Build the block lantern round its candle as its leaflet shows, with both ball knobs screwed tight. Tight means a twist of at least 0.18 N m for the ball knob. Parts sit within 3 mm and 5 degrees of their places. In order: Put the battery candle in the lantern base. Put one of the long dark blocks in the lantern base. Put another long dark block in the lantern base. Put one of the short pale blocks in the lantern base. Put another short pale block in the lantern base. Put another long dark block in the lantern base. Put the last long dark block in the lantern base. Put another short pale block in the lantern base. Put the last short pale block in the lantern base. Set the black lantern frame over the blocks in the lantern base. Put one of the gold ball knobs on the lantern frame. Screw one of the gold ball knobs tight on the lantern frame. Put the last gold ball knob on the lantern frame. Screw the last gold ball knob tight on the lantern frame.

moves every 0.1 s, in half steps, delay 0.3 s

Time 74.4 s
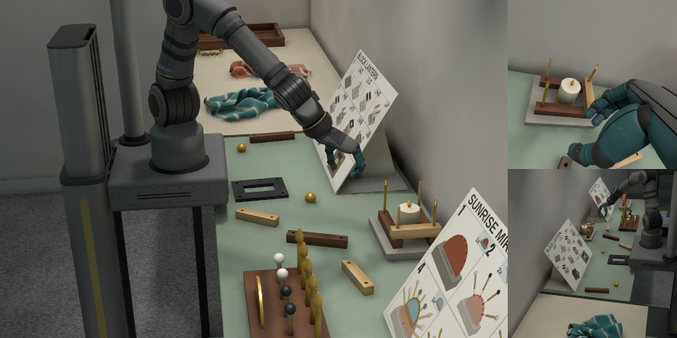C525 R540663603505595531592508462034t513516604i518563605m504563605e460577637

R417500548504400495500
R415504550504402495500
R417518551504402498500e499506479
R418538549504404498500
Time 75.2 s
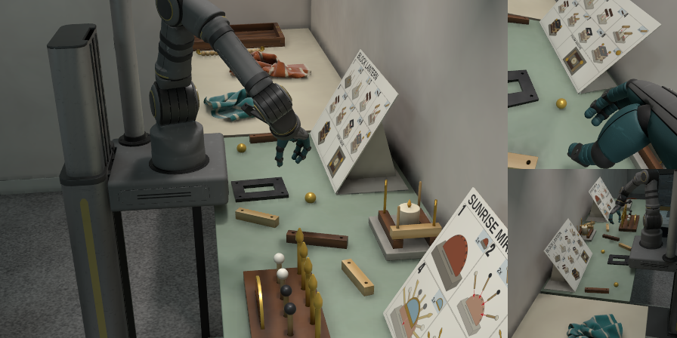C525 R510665619478595520572502570034t513516604i518563605m504563605e457577634

R496594505
R499564502500498500500
R500532500
hold
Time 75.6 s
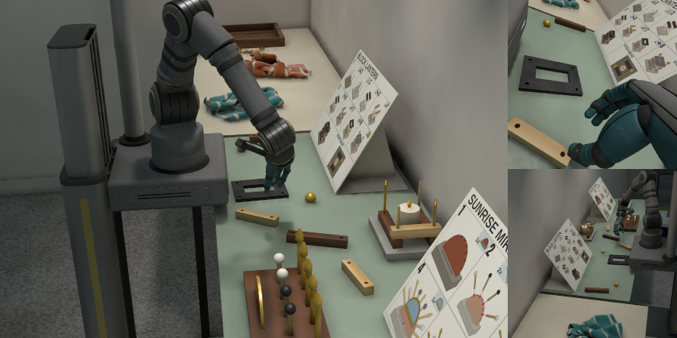C525 R503682623473595516549499587034t513516604i518563605m504563605e462584622

hold
hold
R502510501
R502524501499500502500
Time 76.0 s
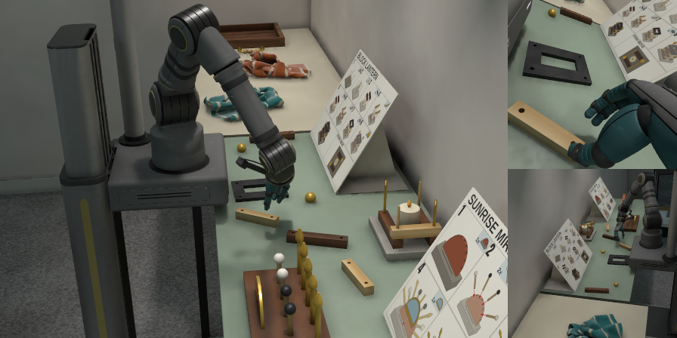C525 R503693624473595515547499588034t513516604i518563605m504563605e464588617

R502542501
R502552501
R502550501
R502540501
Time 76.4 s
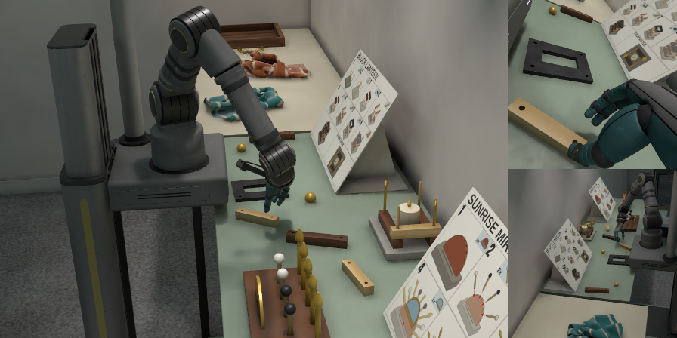C525 R503695624473595515547500588034t513516604i518563605m504563605e465589616

R502524501
hold
hold
Rt500502500i500498500m500497500
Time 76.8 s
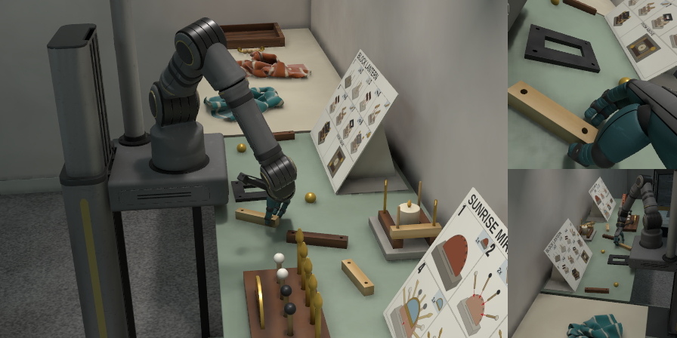C525 R503704624472595515547500588034t513516604i518563605m504563605e468594611

Rt500508500i500492500m500492500
Rt500511500i500489500m500488500
Rt500511500i500489500m500489500
Rt500506501i500495500m500497500
Rt500503499i500499499m500498498
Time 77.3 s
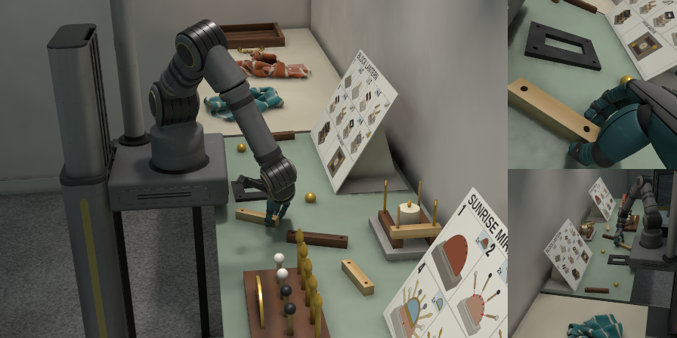C525 R503704624473595515547500588032t513517604i518562605m504561605e468595610

Rt501511496i500494497m500496497
Rt502519493i500489496m500493497
R500498500t502520493i499489496
R500490500i499488496m500492497
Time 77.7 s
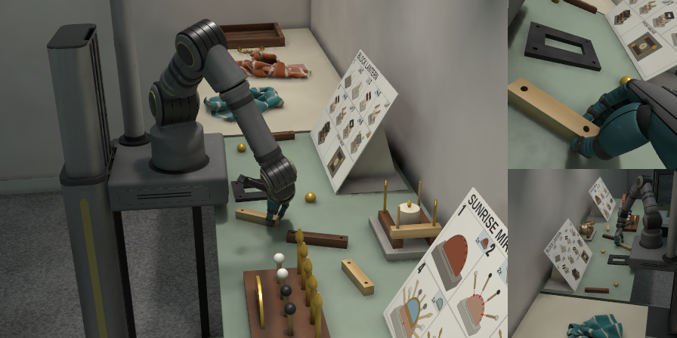C525 R503704624473595515547500588019t513523605i518554606m504554606e468595611

R500480500
R502462501
R502448501t501519493
R502448501
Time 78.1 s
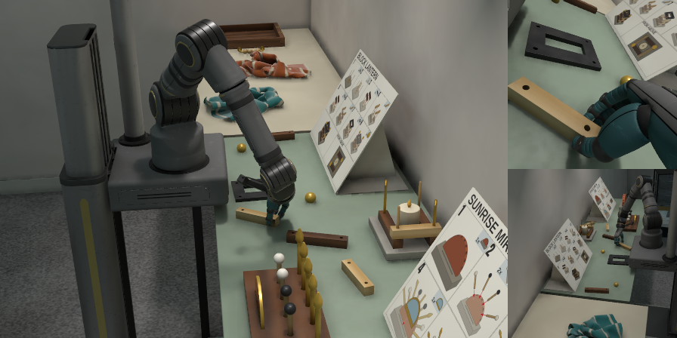C525 R503704624473595515547500588017t513524604i517553605m503554605e468594611

R500460500
R500478500
hold
hold
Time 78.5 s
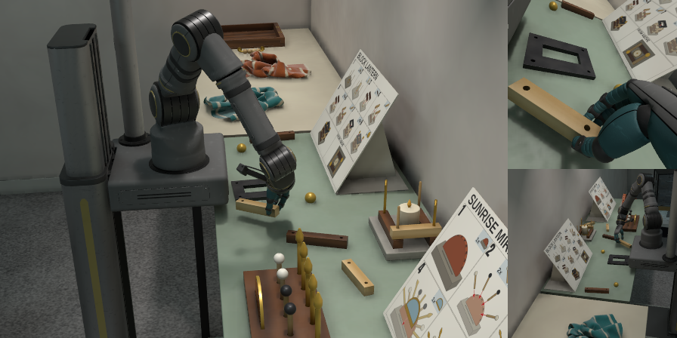C525 R503696624473595514547500588017t513524604i517553605m503553605e466590615

hold
R503486500
R503468500
R503434500
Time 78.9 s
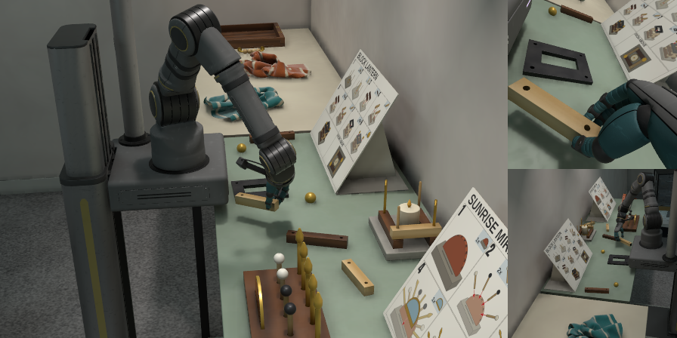C525 R503694624473595515547500588017t513524604i517553605m503553605e465588617

R503406500500504500500
R515376497500518500500
R531366494500536500500
R553384489502560501500
